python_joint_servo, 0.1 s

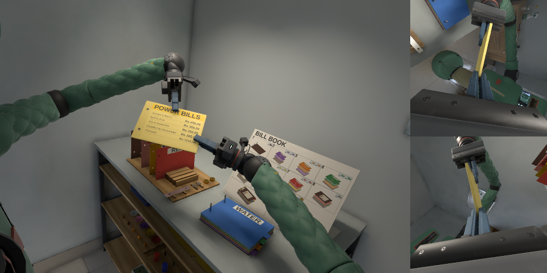R joints 68 33 -71 104 -5 51 -36, 662 108 299, -45 85 26, 42 47 -78, 4. L joints 80 56 -58 105 -41 93 22, 657 226 368, -41 -67 -62, -41 -47 78, 4. Torso joints 569. Base. Camera 139 -436 605, 67 65 -36, 72 -68 10
right.servo_j([1.193, 0.577, -1.248, 1.807, -0.083, 0.890, -0.628])
right.gripper.move(0.004)
left.servo_j([1.392, 0.980, -1.009, 1.837, -0.711, 1.626, 0.386])
left.gripper.move(0.004)
torso.move(0.569)
base.move(0.000, 0.000, 0.000)

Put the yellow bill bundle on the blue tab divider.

right.servo_j([1.194, 0.577, -1.249, 1.807, -0.084, 0.888, -0.627])
right.gripper.move(0.000)
left.servo_j([1.392, 0.976, -1.009, 1.834, -0.708, 1.632, 0.381])
left.gripper.move(0.014)
